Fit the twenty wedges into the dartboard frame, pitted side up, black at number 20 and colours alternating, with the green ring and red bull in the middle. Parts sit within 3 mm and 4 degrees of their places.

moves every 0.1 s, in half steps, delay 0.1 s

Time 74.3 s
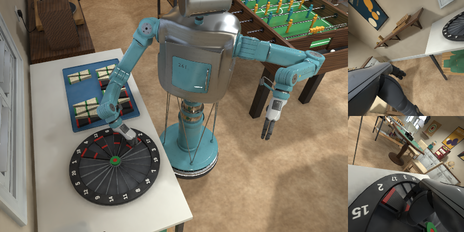C548 R458776452500600500584500445019t515523624i515570625m507544563e438734533 L609717436500600500532500595096t515512623i521394624m504394625e669686507

Rt500499500
R500498500
R500486500
R499468504t500499500m500499503
R490446527500504500500i500501500m500499505
R480434557500510500500m500500506
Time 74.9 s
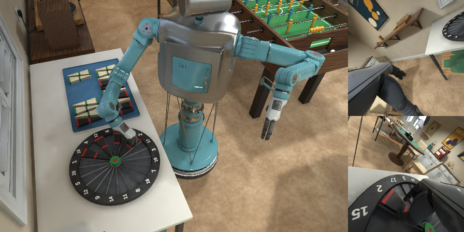C548 R458773453500600500584500445020t515522624i515571625m507544564e438734533 L609717436500600500532500595096t515512623i521394624m504394625e669686507

R468446593500516500500m500500506
R461462620500518500500m500500505e466490627
R457474632501520498500m500500504e475480645
R455478636501522498500e486468651
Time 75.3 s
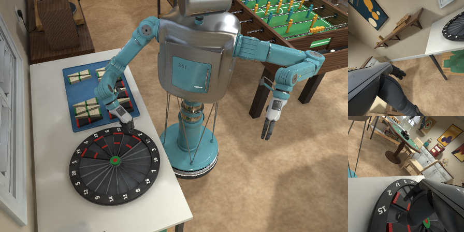C548 R452762470500600499578500437021t515522624i515572625m507543572e430732552 L609717436500600500532500595096t515512623i521394624m504394625e669686507

R455484636503522500500e503464651
R456490634503520500500e529466646
R456494634503520500500e555472638
R455500636502522501500
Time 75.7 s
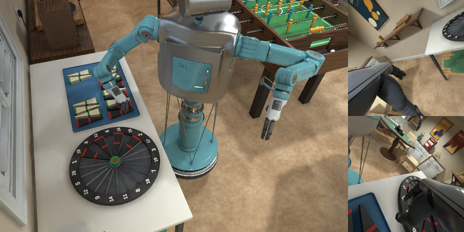C548 R443758498500600499567499426021t515522624i515572625m507543574e432725583 L609717436500600500532500595096t515512623i521394624m504394625e669686507

R453508634502522501500
R452512636503522500500
R454518637503522500500
R454522637502522501500
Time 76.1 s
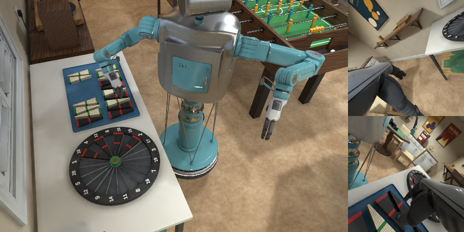C548 R434759527500600499555499416021t515522624i515572625m507543574e450720607 L609717436500600500532500595096t515512623i521394624m504394625e669686507

R453526634502520501500
R457532630503520500500
R465540608503518500500
R473546580502512501500
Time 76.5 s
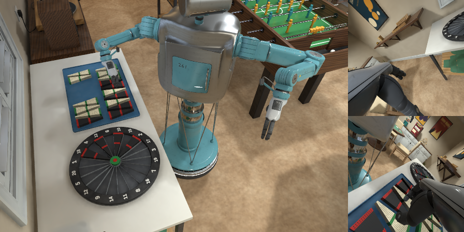C548 R425764554500600499542499409021t515522624i515572625m507543574e467714618 L609717436500600500532500595096t515512623i521394624m504394625e669686507

R485546544502506501500
R494538515
R500522503
hold
